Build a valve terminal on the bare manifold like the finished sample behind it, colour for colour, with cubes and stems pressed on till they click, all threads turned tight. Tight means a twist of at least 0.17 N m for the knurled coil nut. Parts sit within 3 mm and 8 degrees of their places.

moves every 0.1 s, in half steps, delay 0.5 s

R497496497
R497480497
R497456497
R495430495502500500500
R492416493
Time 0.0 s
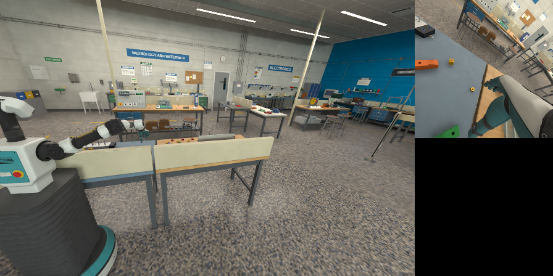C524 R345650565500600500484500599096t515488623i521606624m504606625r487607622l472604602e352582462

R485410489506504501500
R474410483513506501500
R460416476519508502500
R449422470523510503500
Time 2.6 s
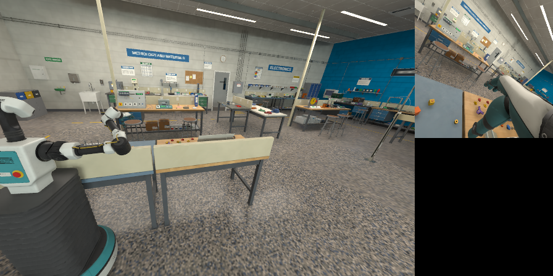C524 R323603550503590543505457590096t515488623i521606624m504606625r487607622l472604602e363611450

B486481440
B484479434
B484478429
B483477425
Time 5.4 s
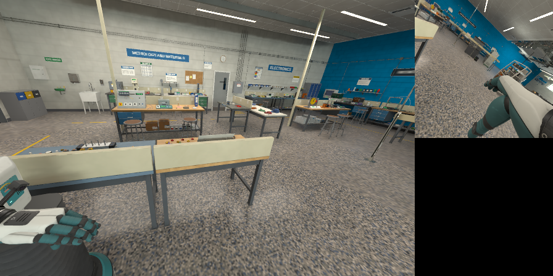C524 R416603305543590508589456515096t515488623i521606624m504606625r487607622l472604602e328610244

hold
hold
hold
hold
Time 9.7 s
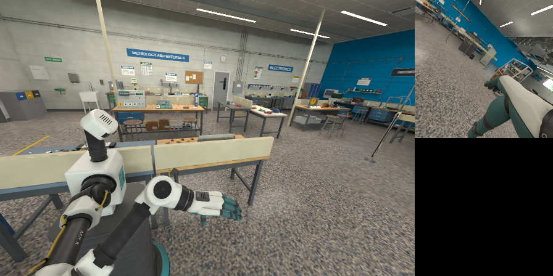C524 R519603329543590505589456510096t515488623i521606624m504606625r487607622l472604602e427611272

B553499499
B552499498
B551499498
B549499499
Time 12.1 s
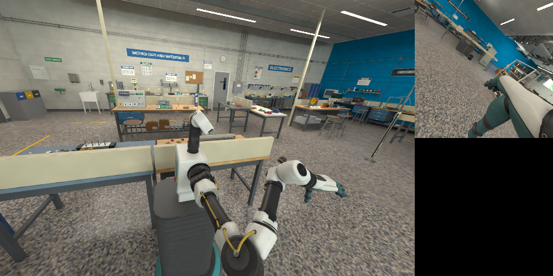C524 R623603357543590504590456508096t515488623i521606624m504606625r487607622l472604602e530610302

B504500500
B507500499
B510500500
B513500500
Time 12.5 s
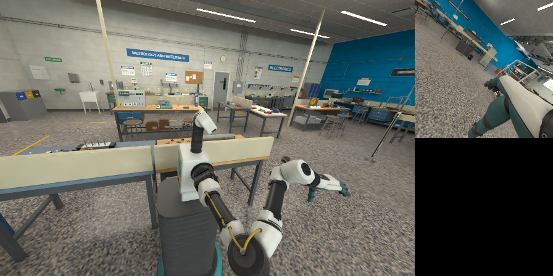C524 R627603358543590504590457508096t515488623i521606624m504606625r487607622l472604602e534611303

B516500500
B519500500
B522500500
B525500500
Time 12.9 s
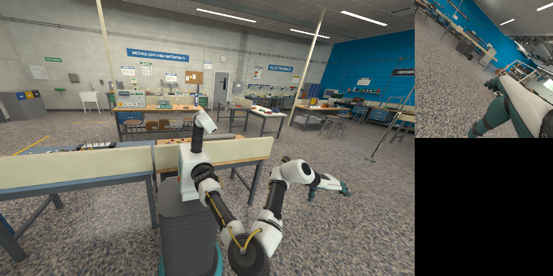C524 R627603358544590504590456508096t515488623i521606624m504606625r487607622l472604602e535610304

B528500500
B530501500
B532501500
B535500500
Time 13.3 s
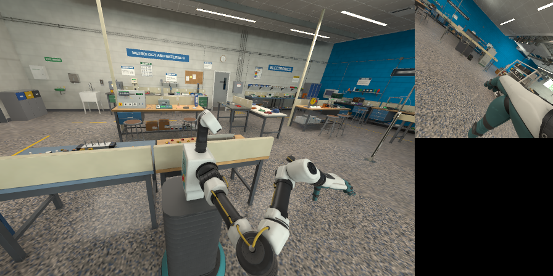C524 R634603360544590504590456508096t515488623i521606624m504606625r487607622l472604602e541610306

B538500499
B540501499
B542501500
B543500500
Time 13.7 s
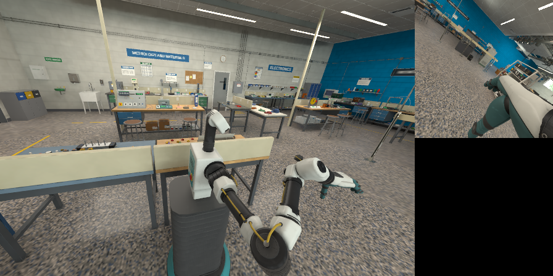C524 R645603363543590504590456508096t515488623i521606624m504606625r487607622l472604602e553610309

B546500500
B547501500
B549501500
B549500500
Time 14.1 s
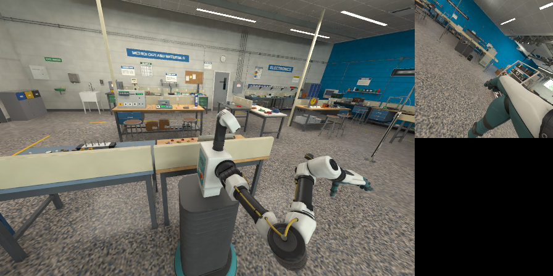C524 R660603368544590504590456508096t515488623i521606624m504606625r487607622l472604602e568611314

B552500500
B552501500
B554501499
B554501499
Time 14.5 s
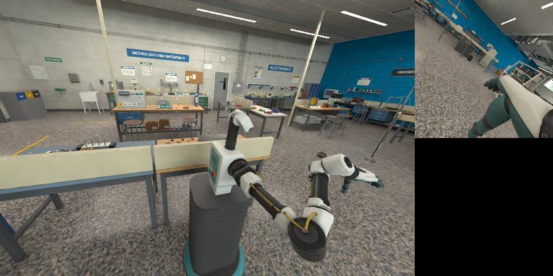C524 R677603373544590504590456508096t515488623i521606624m504606625r487607622l472604602e587611320

B555500500
B556500500
B557501500
B556501500
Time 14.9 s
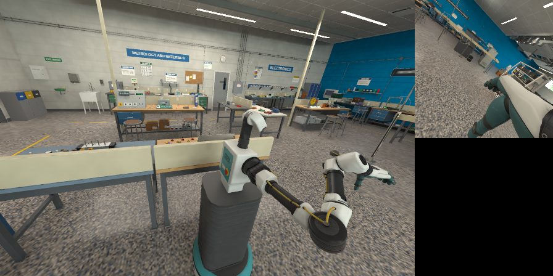C524 R701603380543590504590456508096t515488623i521606624m504606625r487607622l472604602e608610326

B556501500
B556501499
B555501500
B555500500
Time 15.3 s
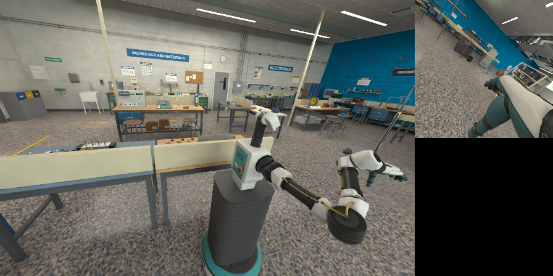C524 R723603387544590504590456508096t515488623i521606624m504606625r487607622l472604602e631610333

B554500500
B553500499
B552501500
B551501500
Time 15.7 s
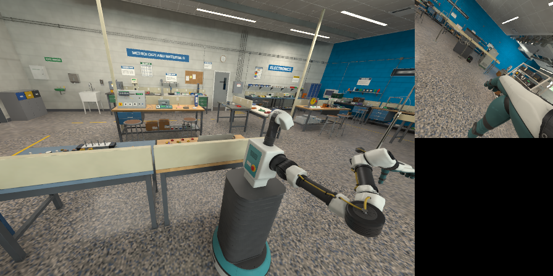C524 R747603394543590504590456508096t515488623i521606624m504606625r487607622l472604602e654610340

B550501500
B549500500
B547500500
B545500499
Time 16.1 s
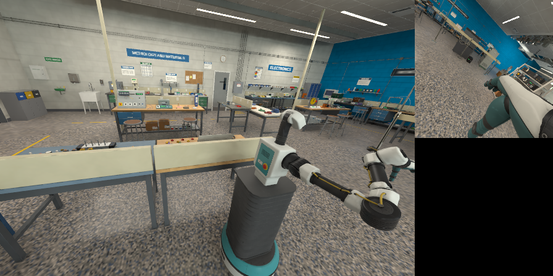C524 R770603401543590504590456508096t515488623i521606624m504606625r487607622l472604602e677611347

B544501499
R497494505 B542501500
B539501500
B537500500
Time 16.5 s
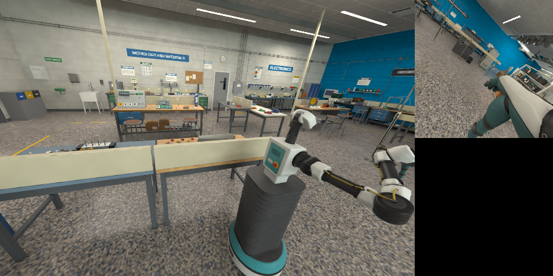C524 R791603408543590504590456508096t515488623i521606624m504606625r487607622l472604602e698610354

B535500500
B532500500
B530500500
B527500500
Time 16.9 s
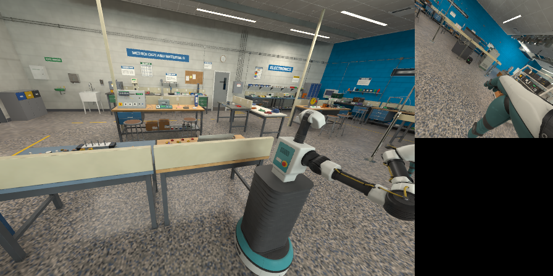C524 R809603413543590504590456507096t515488623i521606624m504606625r487607622l472604602e716610359

B524501500
B522501500
B519500500
B516500500
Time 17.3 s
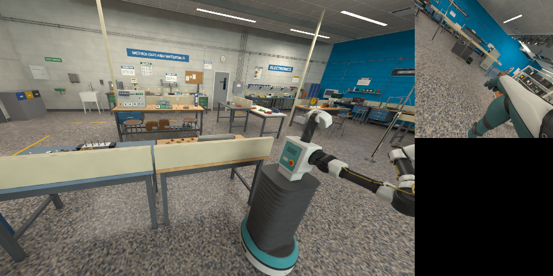C524 R823603417543590504590457508096t515488623i521606624m504606625r487607622l472604602e731611363

B513500500
B510500499
B507500499
hold
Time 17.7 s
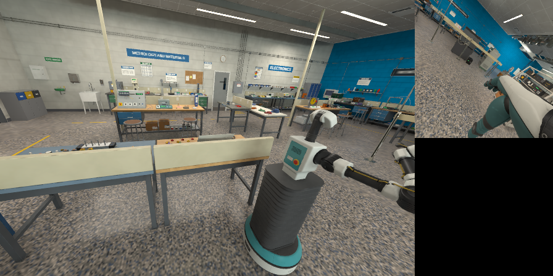C524 R835603420543590504590456508096t515488623i521606624m504606625r487607622l472604602e741610367

B502500501
B502500503
B505500505
B508500508
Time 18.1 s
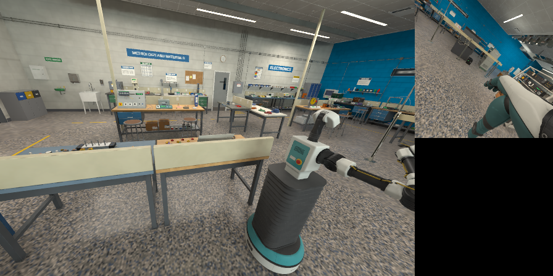C524 R841603422543590504590457507096t515488623i521606624m504606625r487607622l472604602e747611368

B511500511
B514500515
B517500518
B520500520
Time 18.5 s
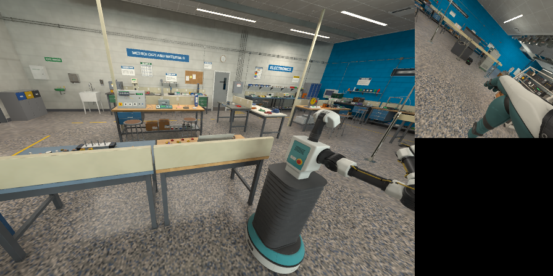C524 R841603423544590504590456508096t515488623i521606624m504606625r487607622l472604602e749610369

B523500523
B525500526
B527500529
B530500532
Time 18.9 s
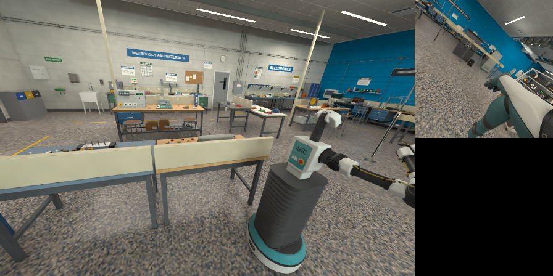C524 R847603428543590505589456511096t515488623i521606624m504606625r487607622l472604602e757610372

B533501534
B536501536
B538501538
B539501541
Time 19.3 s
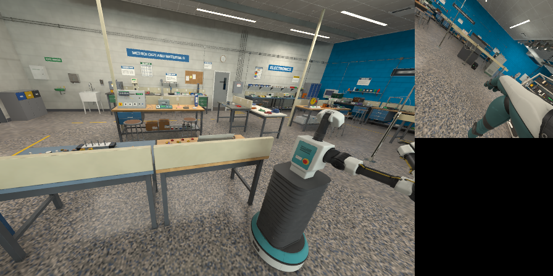C524 R861603441543590508588456517096t515488623i521606624m504606625r487607622l472604602e774610379

B541501544
B543501545
B546501547
B548501549
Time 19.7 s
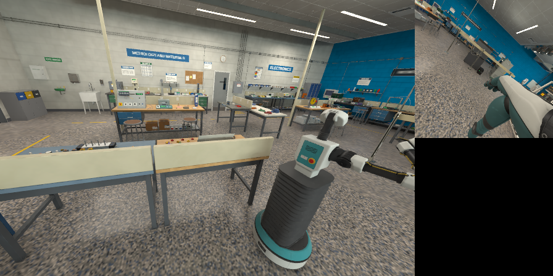C524 R875603459542590512587456524096t515488623i521606624m504606625r487607622l472604602e798610391

B549501551
B549501552
B551502553
B553502555
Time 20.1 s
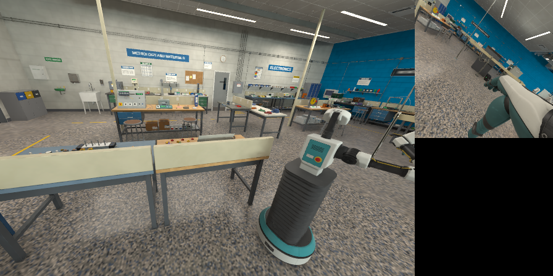C524 R897603491540590518582456537096t515488623i521606624m504606625r487607622l472604602e826610410

B553502555
B555502557
B554502556
B556502558
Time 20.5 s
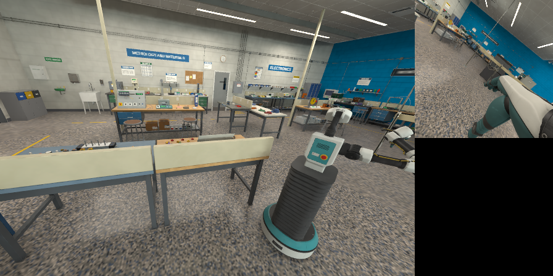C524 R912603523537590523577456547096t515488623i521606624m504606625r487607622l472604602e857610437

B556502558
B556502558
B555502558
B555502558
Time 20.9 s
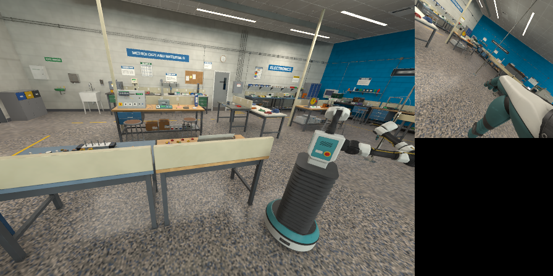C524 R926603571532590529567457561096t515488623i521606624m504606625r487607622l472604602e885610472

B556502558
B556502558
B554502556
B554502556
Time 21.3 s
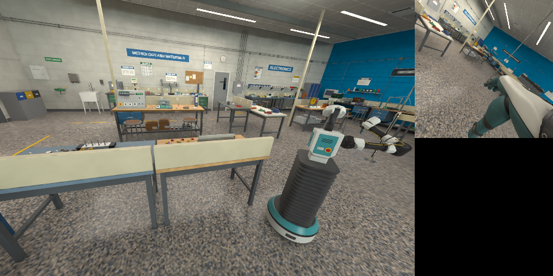C524 R931603618526590535555456571096t515488623i521606624m504606625r487607622l472604602e908610513

B553502555
B552502554
B551502553
B550501552
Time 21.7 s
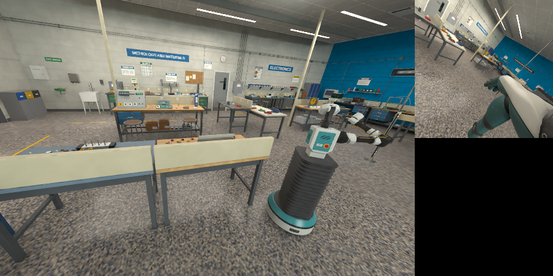C524 R927603665520590539541457580096t515488623i521606624m504606625r487607622l472604602e923610557

B547501549
B546501548
B544501545
B543501544
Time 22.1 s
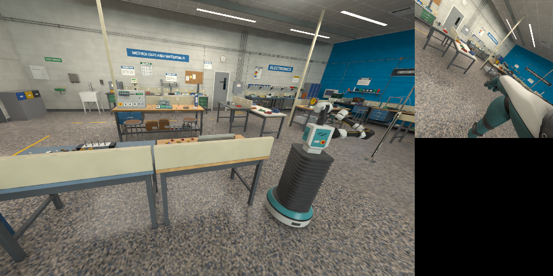C524 R916603708513590541528457586096t515488623i521606624m504606625r487607622l472604602e930610601

B541501542
B538501540
B535501537
B534501535
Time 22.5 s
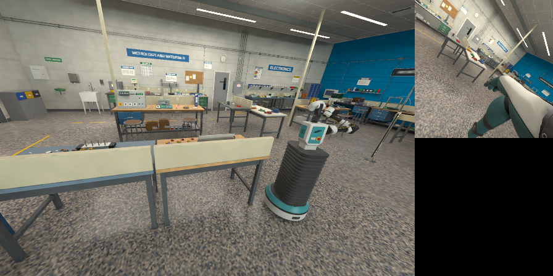C524 R902603742508590543516457589096t515488623i521606624m504606625r487607622l472604602e930610642

B532500533
B528500530
B526500528
B524500525
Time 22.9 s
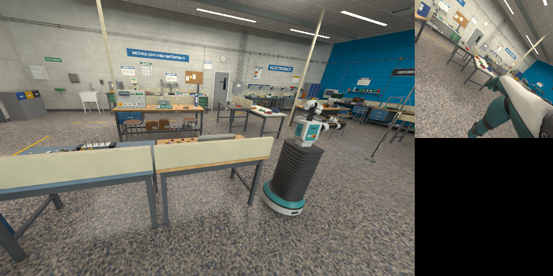C524 R882603775501590543503457590096t515488623i521606624m504606625r487607622l472604602e925610676

B521500522
B518500519
B515500516
B512500512
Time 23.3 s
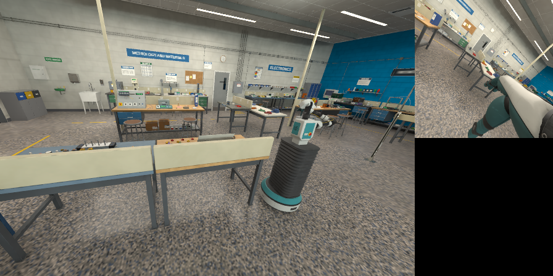C524 R866603796497590543493457590096t515488623i521606624m504606625r487607622l472604602e918610702

B510500509
B507500507
hold
hold
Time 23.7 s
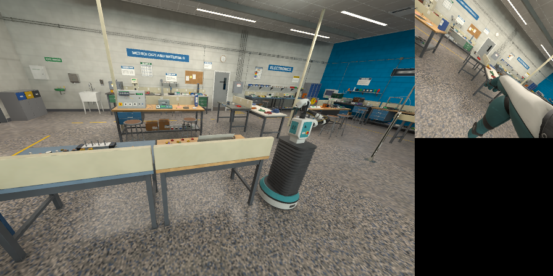C524 R853603810494590543487457589096t515488623i521606624m504606625r487607622l472604602e912610719

hold
hold
hold
hold
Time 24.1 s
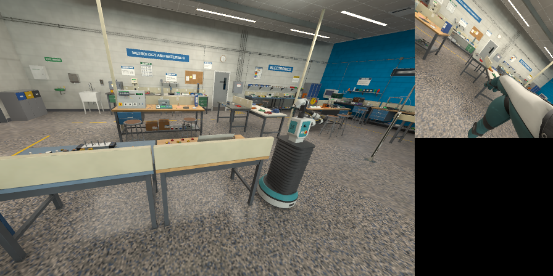C524 R847603815493590543484456589096t515488623i521606624m504606625r487607622l472604602e909610727

hold
hold
hold
hold
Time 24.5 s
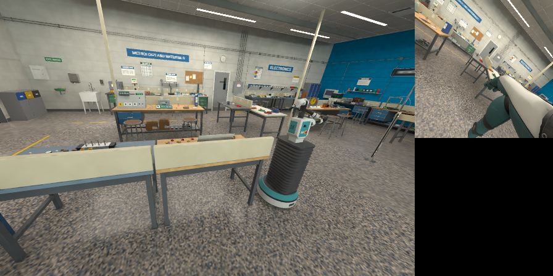C524 R847603815492590543484456589096t515488623i521606624m504606625r487607622l472604602e909610727

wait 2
B502500500
B506499501
B511498503
B516497504
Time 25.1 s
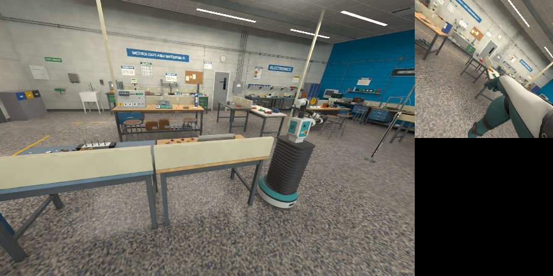C524 R847603815492590543484456589096t515488623i521606624m504606625r487607622l472604602e909610727

B520496505
B525495505
B529494506
B534494507
B538493509
